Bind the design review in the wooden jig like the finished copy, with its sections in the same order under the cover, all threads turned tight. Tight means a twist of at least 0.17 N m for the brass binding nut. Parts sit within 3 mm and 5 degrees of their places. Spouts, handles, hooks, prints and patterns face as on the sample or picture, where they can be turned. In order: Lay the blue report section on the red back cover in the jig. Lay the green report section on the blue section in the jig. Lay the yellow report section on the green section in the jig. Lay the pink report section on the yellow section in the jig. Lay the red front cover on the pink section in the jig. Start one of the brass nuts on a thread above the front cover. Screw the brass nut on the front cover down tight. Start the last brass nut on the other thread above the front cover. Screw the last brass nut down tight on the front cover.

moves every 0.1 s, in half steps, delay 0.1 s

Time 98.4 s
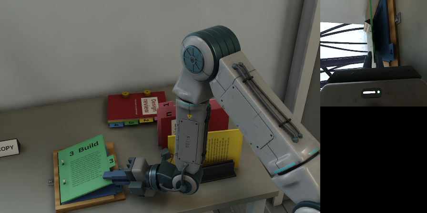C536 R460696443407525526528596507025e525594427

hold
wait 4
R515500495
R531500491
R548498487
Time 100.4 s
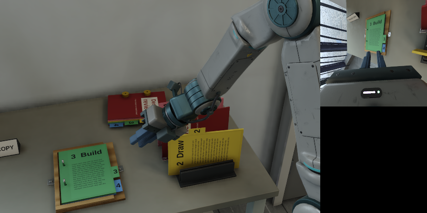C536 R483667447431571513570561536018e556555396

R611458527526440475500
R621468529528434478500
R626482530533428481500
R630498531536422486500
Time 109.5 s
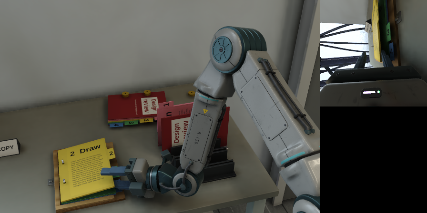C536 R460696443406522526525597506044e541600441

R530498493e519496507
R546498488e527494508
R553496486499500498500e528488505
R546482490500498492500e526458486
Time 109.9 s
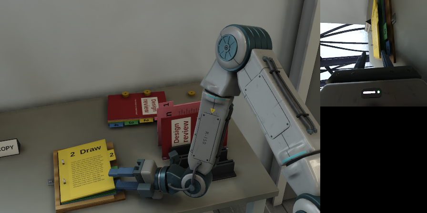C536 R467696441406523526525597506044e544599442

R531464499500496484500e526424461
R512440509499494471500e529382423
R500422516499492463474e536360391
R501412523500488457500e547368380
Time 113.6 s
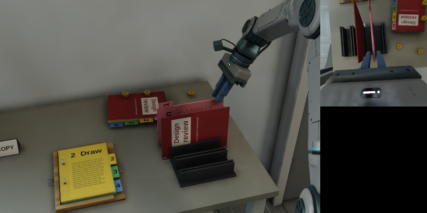C536 R540673500454588490477499597018e582577431

hold
R500504500
R500500500
R500500500500498500500
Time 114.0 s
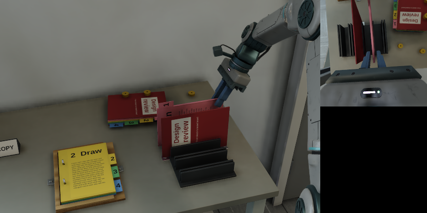C536 R540676500454588490477499597018e582578432

hold
hold
R500500500500500500482
hold
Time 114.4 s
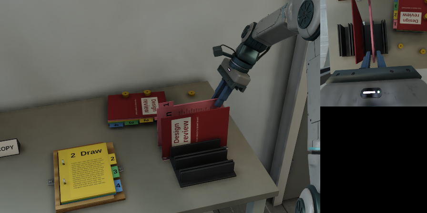C536 R541676500454588489476499597018e582578433

hold
hold
R500498500
R500486500
R498468500
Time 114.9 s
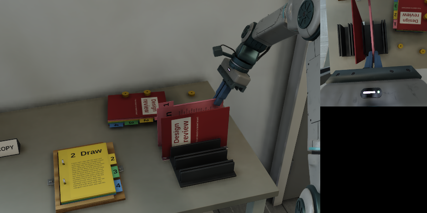C536 R541676500454588489476499597004e582578433

R499444498
R495430497500500502500
R477430494498500508500
R451438488496500516500
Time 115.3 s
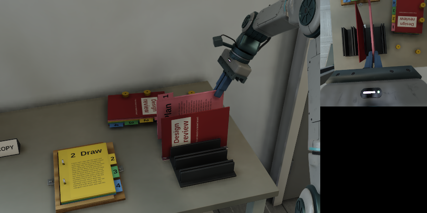C536 R540666500454588489476499597004e581574429

R420448481494500525500
R395454473492500533500
R381466465487504536500
R375476462483510535500
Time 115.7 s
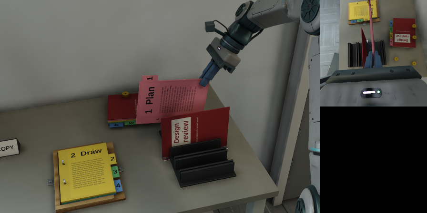C536 R525655496441579486477499597004e580572427

R377488456477522529500
R383496449468534523500
R394506444459546517500
R407516443450552511500
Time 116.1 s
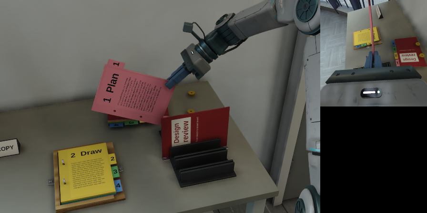C536 R500652488423563485490511599004e578572426

R417524441445554505500
R424528441443552505500
R430532438445552507500e489500502
R435536437446550510500e495508511
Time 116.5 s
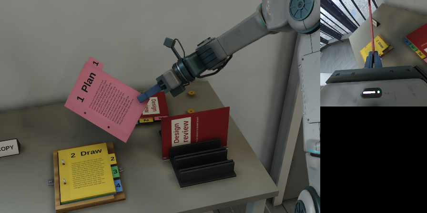C536 R482656476416554494524547585004e573570424

R443542437450546511500e501518521
R447546436454542512500e506532534
R455550438457536514500e492536535
R465554440463532518500e452526521
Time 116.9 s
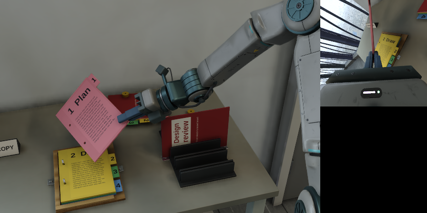C536 R469665463412548506544574551004e573573428

R468558443468530523500e424524515
R474564446473530528500e428550536
R481572452473530535500e444588563
R489568460478524534500e459604568
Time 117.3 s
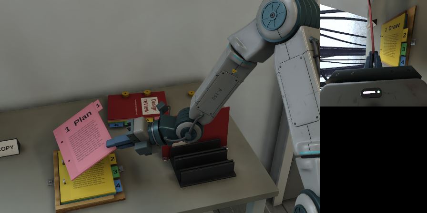C536 R462677451408535515538590522004e561580433

R493556468483518529500e473602559
R495536476491510522500
R498526483494506517500
R498512491497502512500
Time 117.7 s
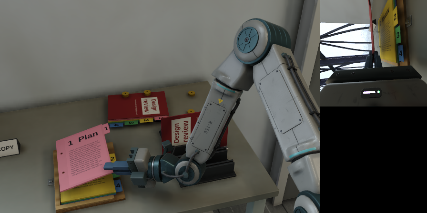C536 R461689444405519525521598505004e554600445

R499504498499502506500
hold
hold
R500500500
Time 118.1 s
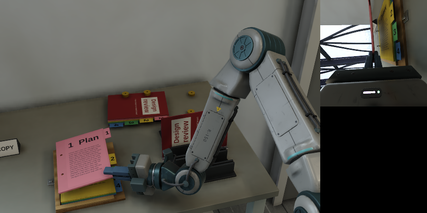C536 R460691443405515526516599504004e553605448

R498504500500500498500
R498508500
R498510500502500499500
R500508500502500499500
R500506500
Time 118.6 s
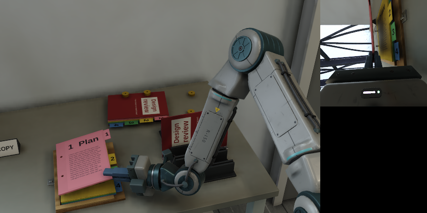C536 R460692443405516526517598504004e552606448

R500506500500500498500
R500506500501500496500
hold
hold
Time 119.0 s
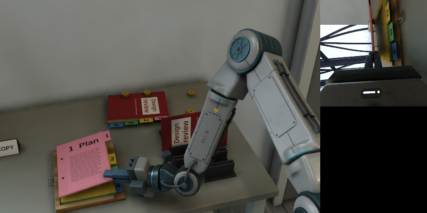C536 R460694443405518526520598504004e551605447

hold
R500502500502500500500
R500506500502500499500
R500508500
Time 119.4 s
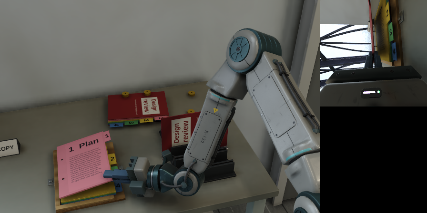C536 R460694443405518526520598505004e551605447

R500506500501500496500
hold
hold
R500502500
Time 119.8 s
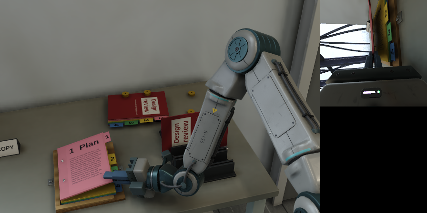C536 R460695443406520526523597505004e550605447

hold
R500500500500500500534
R500498500
hold
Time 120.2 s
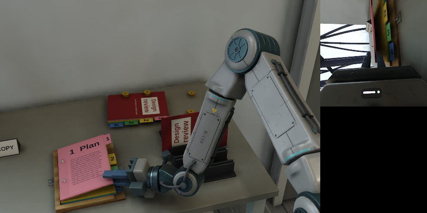C536 R460696443406521526523597505031e550605447

hold
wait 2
R514500495e513504505
R529500492
R548498489
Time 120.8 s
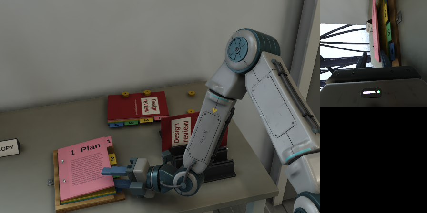C536 R461696442406521526523597505038e551605447

R555496484
R546484486499498494500
R532468495502496484500e526430469
R513444499502490474500e523386438
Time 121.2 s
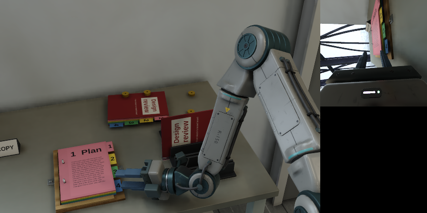C536 R471694440406522526524597505038e556602447

R501428504502488467480e522362407
R500420510505484462500e528364390
R508424516509480461500
R528434529517474465500
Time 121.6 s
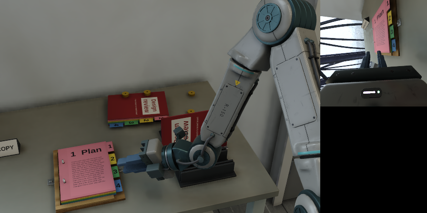C536 R472681441411541519544589510018e561577430

R543448535522468468500e579456455
R554462540525466473500e591484483
R558472543526468479500e562488482
R556482540525470483500e514478468
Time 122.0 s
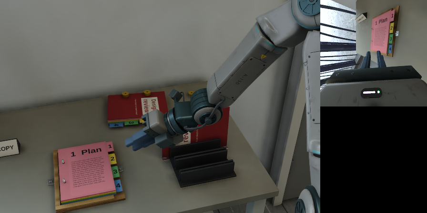C536 R480669447420559509558574532018e576565418

R559484539527466484500e489474460
R575484547533454483500
R597484558538444480500
R608488563540440479500
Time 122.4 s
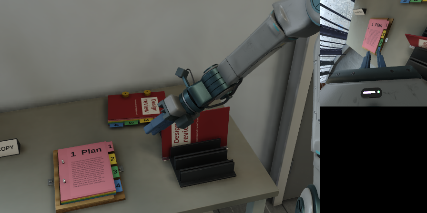C536 R493665456426567502554558561018e578561412

R608492563540436481500
R610496565539434483500
R609500569537436482500
R605500566533438483500
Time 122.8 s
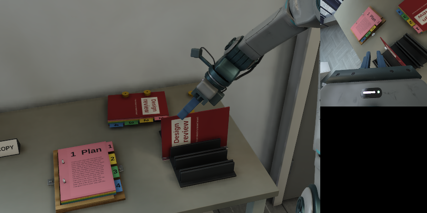C536 R515663470437578492526530592018e581561412

R600498565528444486500
R587498558523452489500
R571498548518464492500
R547498534512476495500
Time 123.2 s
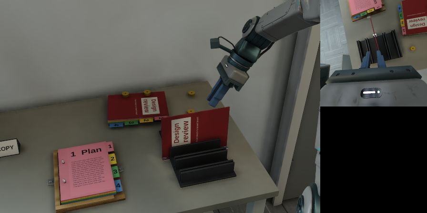C536 R536662483450586487489509599018e586566418

R530500522507486496500
R514500510
hold
R500500500500500500500
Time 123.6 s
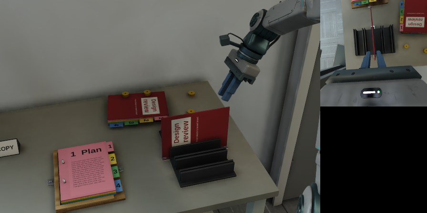C536 R544662488454588487477503597018e588568420

R498500500
hold
hold
R498500500
R498500500
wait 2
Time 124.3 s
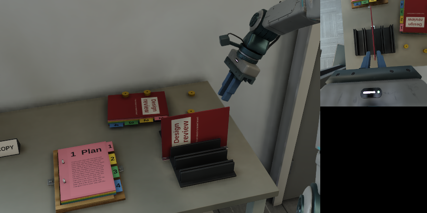C536 R543662488454588486477503597018e587568420

hold
R500506500
R500516500
R500530500
R500542500
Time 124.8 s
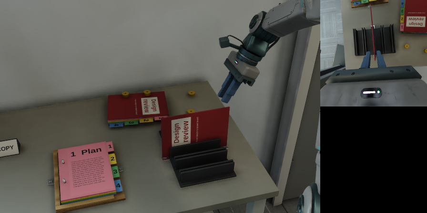C536 R543664488454588486477503597018e588568421

R500548500
R500548500
R500538498
R500524498
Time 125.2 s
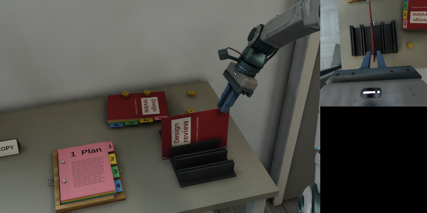C536 R543674488454588486477503597018e588572425

R500510500
hold
hold
hold
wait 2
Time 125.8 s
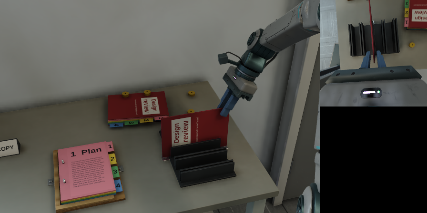C536 R543676488454588487477503597018e589573426

R502500500
hold
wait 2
R500498500500500500482
hold
